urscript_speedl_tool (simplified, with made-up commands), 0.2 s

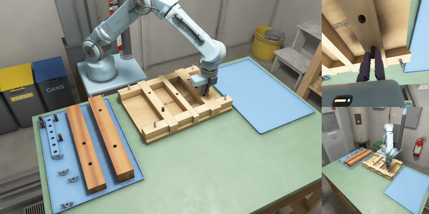R 198 731 869, -1 100 0, 91 1 41, 11. Base. Camera 821, 0 69 72, 100 0 0

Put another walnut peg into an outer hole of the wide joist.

speedl(in_tool([0.000, 0.000, 0.036, 0.00, 0.00, 0.00]), a=5)
rq_move(225)
set_base([0.000, 0.000, 0.00])
